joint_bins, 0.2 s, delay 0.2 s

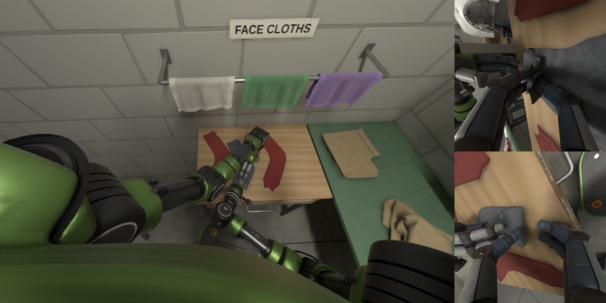R joints -70 -13 108 -66 -86 -97, 342 19 836, 43 -10 -90, -87 21 -44, 24, tips 0 -21 145, 12 20 146, -12 20 147. L joints -27 28 58 5 -103 -165, 417 9 832, -84 19 -52, 50 -11 -86, 0, tips 0 8 145, 12 -5 147, -12 -4 148. Torso joints 648. Base. Head 14 60. Camera 98 16 1637, 48 12 -87, 24 -97 0

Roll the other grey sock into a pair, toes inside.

132 129 126 128 132 128 49 128 128 128 128 128 128 128 128 128 128 129 126 128 129 128 0 128 128 128 128 128 128 128 128 128 128 128 128 128 128 128
